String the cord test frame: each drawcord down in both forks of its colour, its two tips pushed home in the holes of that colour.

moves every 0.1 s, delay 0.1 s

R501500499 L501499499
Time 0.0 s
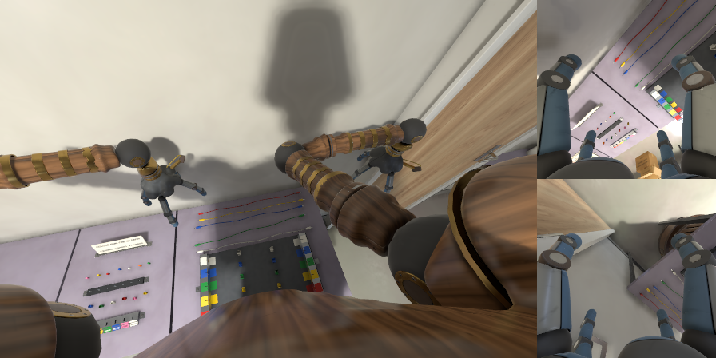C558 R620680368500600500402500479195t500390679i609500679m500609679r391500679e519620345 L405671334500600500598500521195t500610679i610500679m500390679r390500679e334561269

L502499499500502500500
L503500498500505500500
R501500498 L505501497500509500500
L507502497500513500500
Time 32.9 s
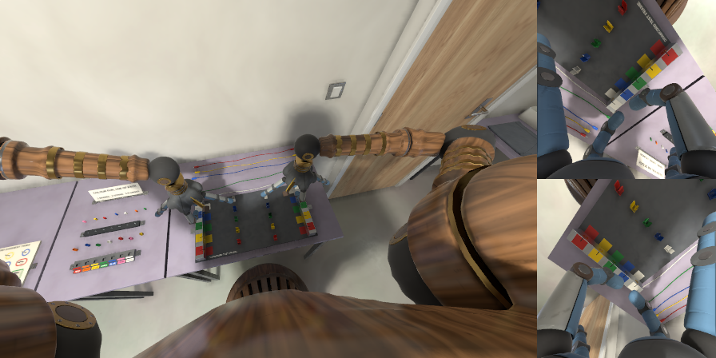C558 R530679349500600500479500598019t500480663i645500659m500519662r356500659e632593335 L425680326500600500521500402019t500520663i645500659m500481662r354500657e344554290

R505509520500499500500e497498503 L490509513
R507515533e495498505 L483515521500499500500
R509520542e494501505 L478520527
R510522547 L475523531500499500500
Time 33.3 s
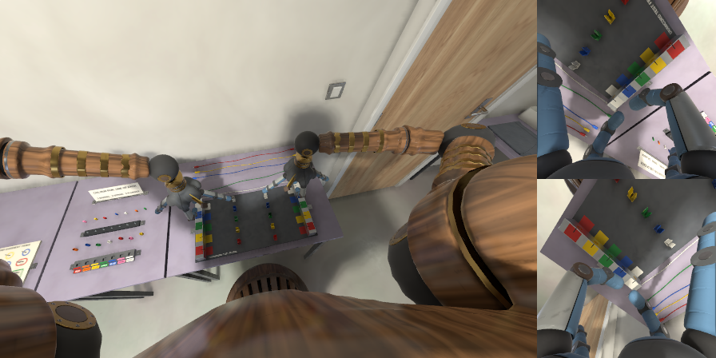C558 R532685360500600500478500598019t500480663i645500659m500519662r356500659e631592336 L419685333500600500522500402019t500520663i645500659m500481662r354500657e344557290

R512522548 L474523531500499500500
R512523548501499500500 L474523530501498500500
R511523548e485506511 L474522531
R511523548e483506512 L474522531501499500500
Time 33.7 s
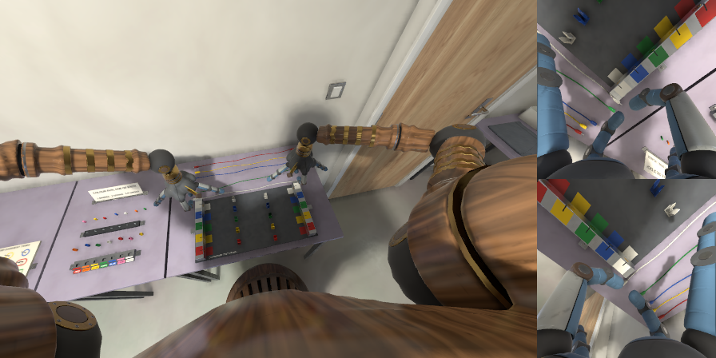C558 R537694378500600499477501597019t500480663i645500659m500519662r356500659e628595337 L410694345500600499524499403019t500520663i645500659m500481662r354500657e345562291

R511523547e481509512 L474523531
R510524545e479512511 L476525529500499500500
R509524540501499500500e478513511 L479525525
R507521529e481511509 L485521518501499501500
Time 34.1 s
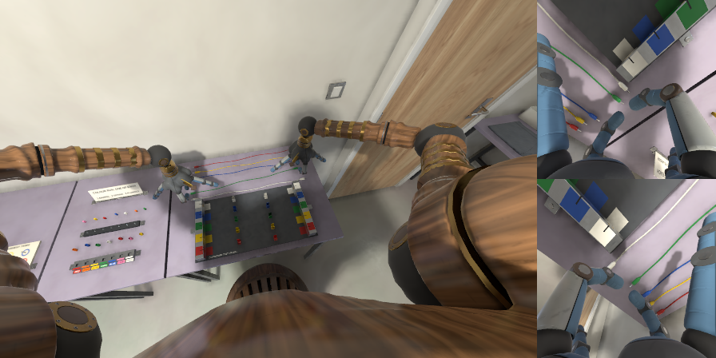C558 R541705400500600499477501597019t500480663i645500659m500519662r356500659e621598342 L398705359501600499525499403019t500520663i645500659m500481662r354500657e347570294

R505516518 L490515511
R502507507 L495506504
R501501500
L501499498
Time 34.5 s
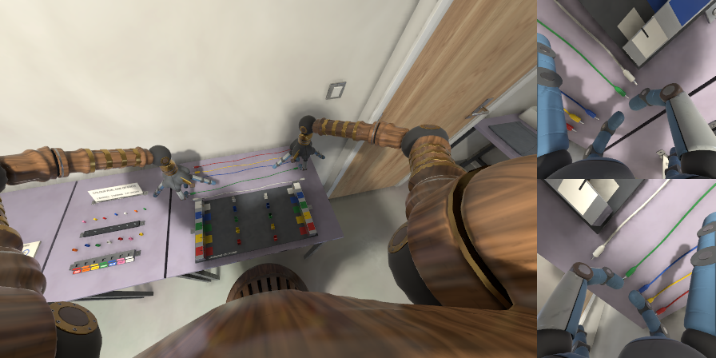C558 R543712409500600499476501597019t500480663i645500659m500519662r356500659e616601344 L393712364500600499526499403019t500520663i645500659m500481662r354500657e349576295

hold
hold
hold
hold
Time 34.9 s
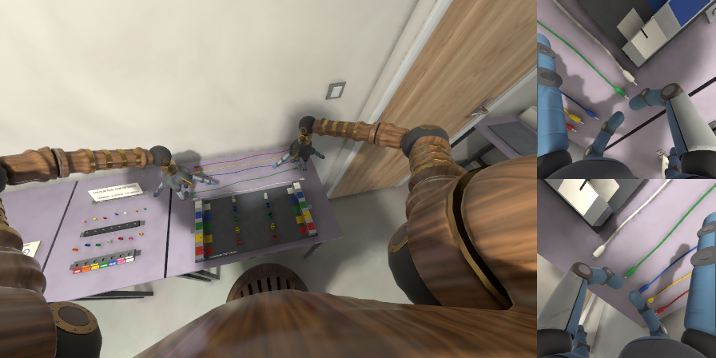C558 R543712409500600500476500597019t500480663i645500659m500519662r356500659e616601344 L393712365500600500526500403019t500520663i645500659m500481662r354500657e349576296

R495507499500496500500 L507507502500502500500
R490516499500493500500 L513515505501505500500
R490523499500494500500 L512522505501505500500
R494525500501496500500 L507524503
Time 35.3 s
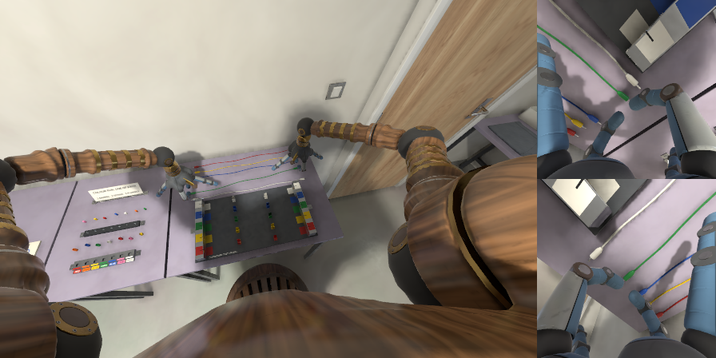C558 R540717409500600499470501595019t500480663i645500659m500519662r356500659e611605345 L397717367500600500521500402019t500520663i645500659m500481662r354500657e352581299

R497522499e487512502 L504523500500501500500
R499516498e489508503 L501517499
R501509498 L500508498
L500506497t500503503
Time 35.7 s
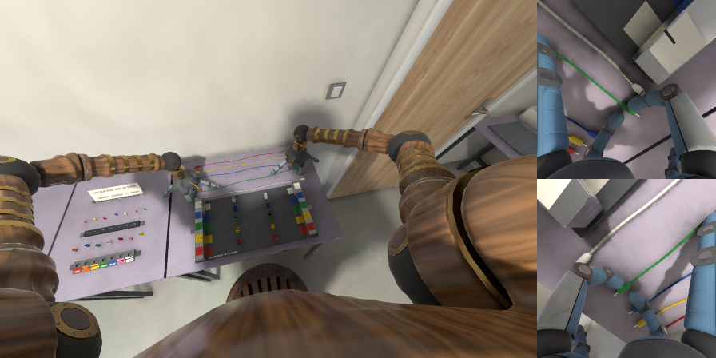C558 R539725409500600500468500595019t500480663i645500659m500519662r356500659e609608345 L398725367500600499520499402017t500517660i645500659m500481662r354500657e355586301

Ri502500498m500501501 Lt500504504
Lt500506505
Ri502500497 Lt500507506
Rt500501501i502500498m500499501 Lt500504505m500502500
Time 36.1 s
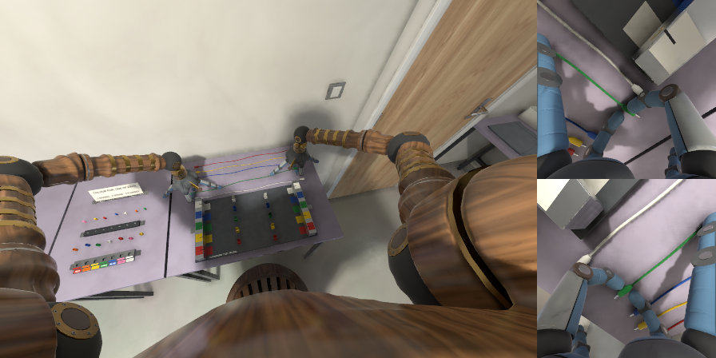C558 R539726409500600500468500595018t500481662i645500659m500519662r356500659e608609346 L398725368500600499520499402016t500516659i645500659m500481662r354500657e355586302

Rt500504501i502500498m500496501 Lt500500504m500505500
Ri502500498 Lt500499503
Rt500504501m500496501 Lt500498503m500505500
R500501499t500504501m500496501 Lt500498503m500505500
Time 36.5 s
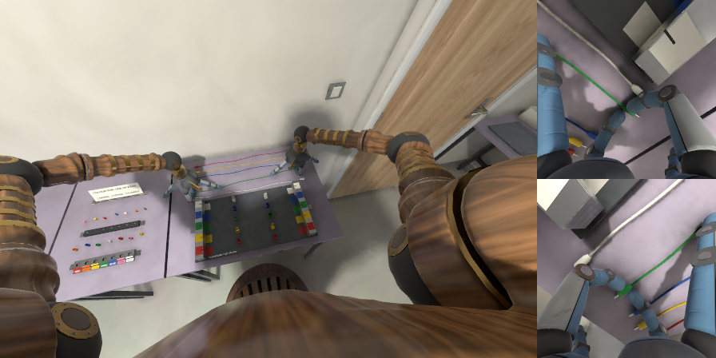C558 R539726409500600500468500595012t500484662i644500659m500516662r356500659e608609346 L398725368500600498520498402010t500514660i645500659m500484663r354500657e355586302

Rt500504501m500496501 Lm500505500
Rt500506496i501500499m500490493r500500499 Lt500501500i501500499m500504497r501500501
Rt500515488i498500502m500477481r503500503 Lt500493493i498500502m500516486r505500504
Rt500521480i494500505m500468469r507500505 Lt500485486i495500505m500526475r507500506
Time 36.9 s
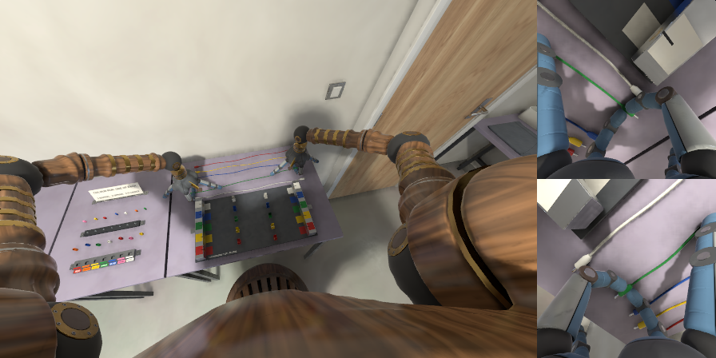C558 R539725410500600500468500595006t500487663i643500660m500513663r356500660e608609346 L398724368500600498520498402005t500512662i644500659m500487663r354500657e355586302

Rt500520482i490500508m500470471r508500506 Lt500482485i491500507m500529471r508500506
Rr508500506 L500505499t500482485i491500507r508500506
R500494499r508500505 L500499499i492500506r508500506
R500486499r508500505 L501490499i492500505m500530470r508500505
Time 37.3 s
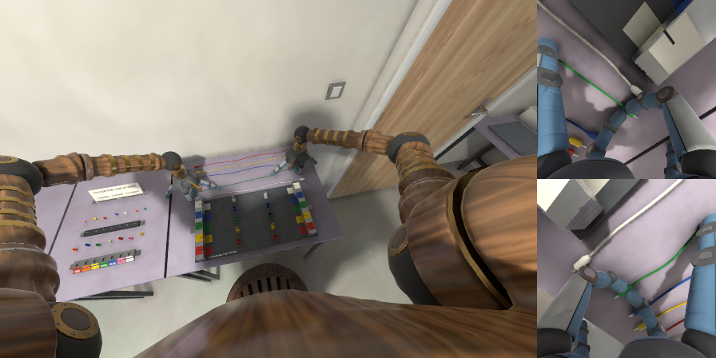C558 R539726409499600500468500595003t500489662i642500661m500512661r366500667e609609345 L398725368500600498520498402005t500512661i635500666m500487663r363500665e355586301

R500477500i492500506r508500505 L501480499t500482484i493500505m500531470r508500505
R498472498i492500505r508500505 L502472499i493500504r508500505
R498474498i493500505r508500504e501486506 L502474498i494500503r508500505e496488497
R499481498i493500504 L501480499i497500501r509500505
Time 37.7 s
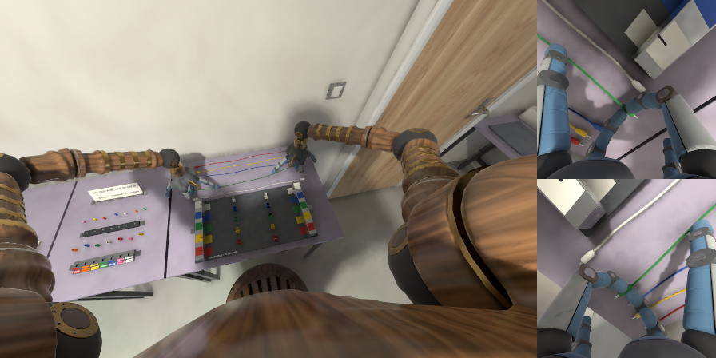C558 R539716409500600501468499595003t500489662i630500670m500512661r376500674e612603346 L399716367500600500520500402005t500512661i626500672m500487663r373500671e352579299

R499490499 L501490499t500481483i496500502r509500504
Ri499500501r504500502 Li494500503r507500503
Ri497500502r504500502
hold
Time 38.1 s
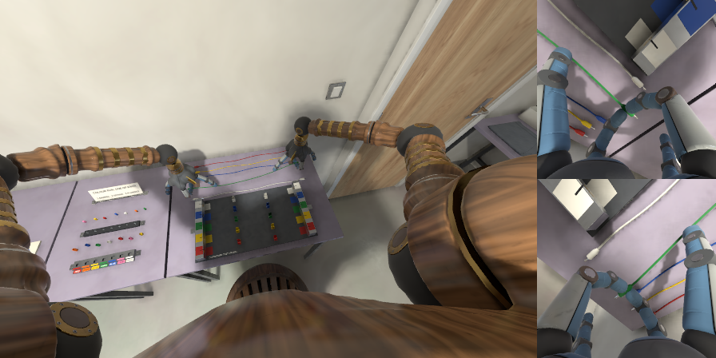C558 R538712409500600500468500595003t500489662i626500673m500512661r381500676e613601346 L399712367500600500520500402005t500512661i622500675m500487663r382500676e352577299

Ri502500499 L500499499i497500501
hold
hold
hold
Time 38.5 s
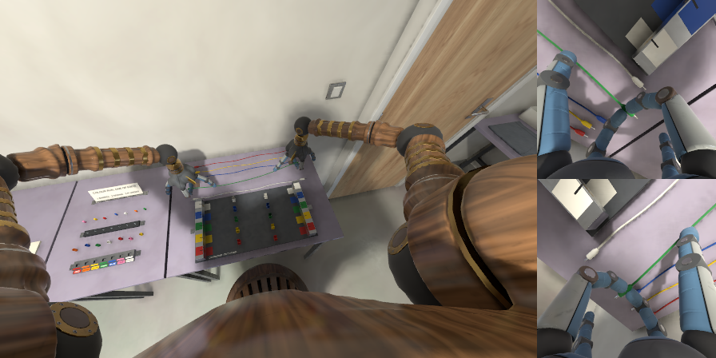C558 R538712409500600500468500595003t500489662i624500674m500512661r384500677e613601346 L399712367500600500520500402005t500512662i617500677m500487664r384500676e352577299

R500499499
hold
hold
hold
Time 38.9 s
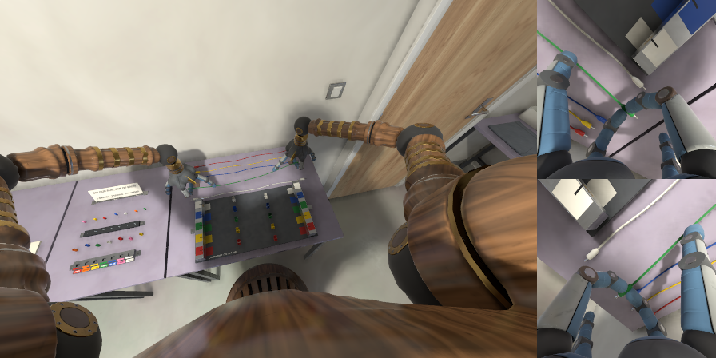C558 R538712409500600500468500595003t500489662i627500672m500512661r384500677e613601346 L399712367500600500520500402005t500512662i616500677m500487664r384500676e352577299

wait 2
R502494491500502500500 L500495499500501500500
R505489481500505500500 L500489499500502500500
R508483470500507500500 L499482499500503500500
R509478461500509500500e524492486 L500478498500504500500
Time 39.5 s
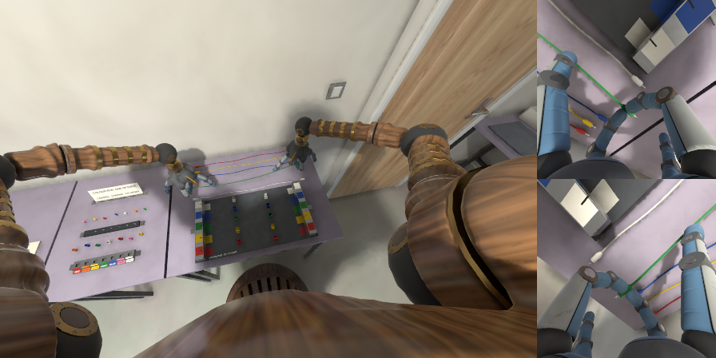C558 R540709403500600500473500596003t500489662i627500672m500512661r384500677e619600342 L399709367500600500518500402005t500512662i616500677m500487664r384500676e351574298

R510478455500510500500e526492483 L501478493500504500500
R511481452499509500500e527494480 L501481486500503500500
R511487450499506500500e525497479 L504487475500502500500
R512493448499504500500e523498478 L506493465500502500500
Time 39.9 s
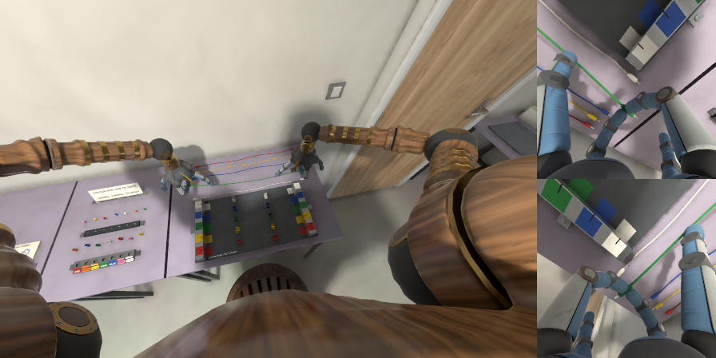C558 R544700384500600501486499599003t500489662i627500672m500512661r384500677e632597333 L399701363500600500513500401005t500512662i616500677m500487664r384500676e348567295

R512498448 L508499456
R512501448 L510501451
R512503448 L511503448
R512504448e517502476 L510504448
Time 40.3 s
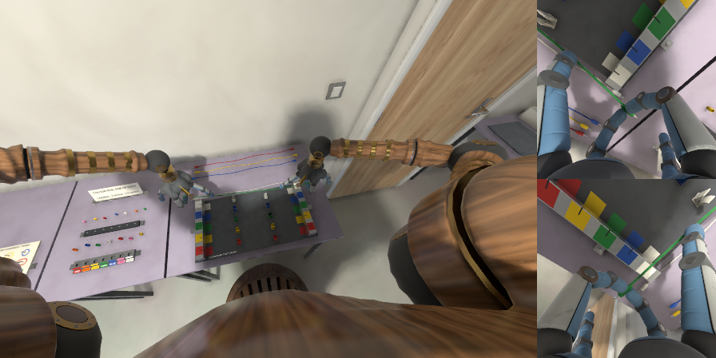C558 R549700365500600501488499599003t500489662i627500672m500512661r384500677e640597324 L403700347500600501511501401005t500512662i616500677m500487664r384500676e344565289

R512506450e515500478 L510505450
R511508456 L508508455
R507515472 L505516471e495518489
R502521488 L503522487
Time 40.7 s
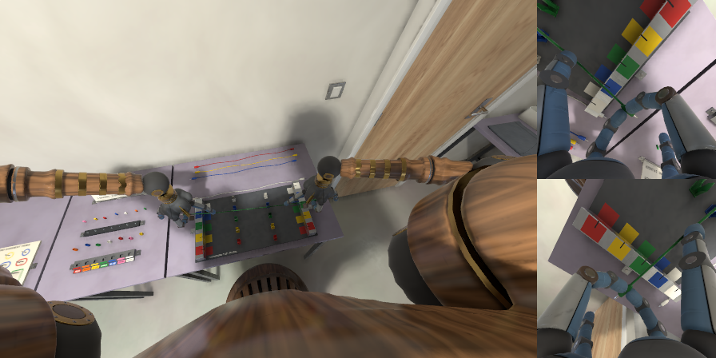C558 R554702344500600501488499599003t500489662i628500672m500512661r384500677e648599313 L407703326500600501511501401005t500512662i617500676m500487664r384500676e339566282

R495518497 L505518497
R488510500 L511510500
R478504502 L523503497
R468500503 L533500494
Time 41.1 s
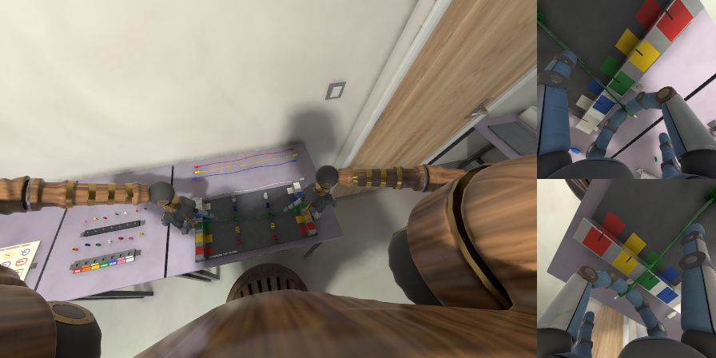C558 R552710341500600500488500599003t500489662i628500672m500512661r384500677e646604312 L410710323500600500511500401005t500512662i617500677m500487664r384500676e340574282

R463499504 L538499493
R462501505e470517526 L538501493
R470508504e473515521 L530508495
R480515502 L521515496
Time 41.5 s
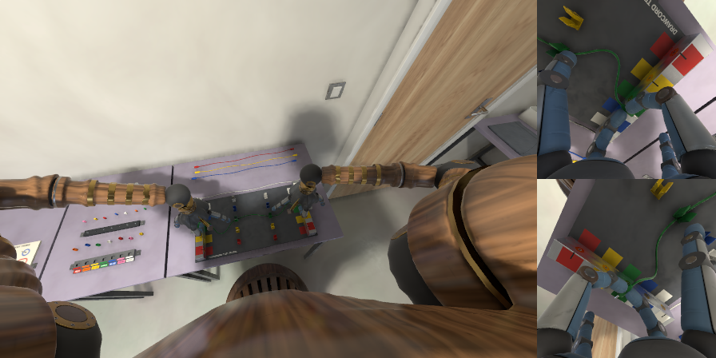C558 R537710343500600500488500599003t500489662i628500672m500512661r384500677e635612322 L425710321500600500511500401005t500512662i617500677m500487664r384500676e345581290

R490518501 L510518497
R497516499 L503517498e504516499
R500509498 L500510499
hold
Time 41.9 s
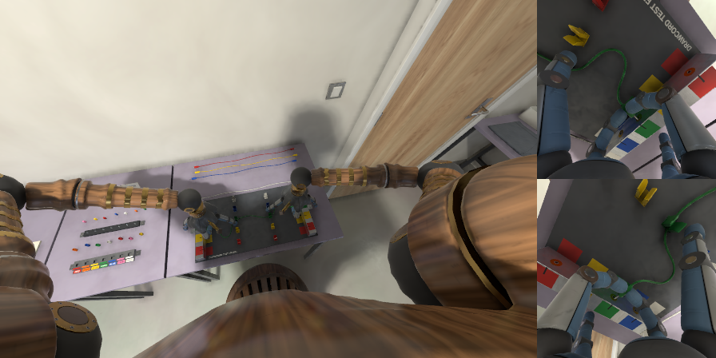C558 R531718343500600500488500599003t500489662i628500672m500512661r384500677e629617324 L431719320500600500511500401005t500512662i617500677m500488663r384500676e349590292

L500499499
hold
hold
hold
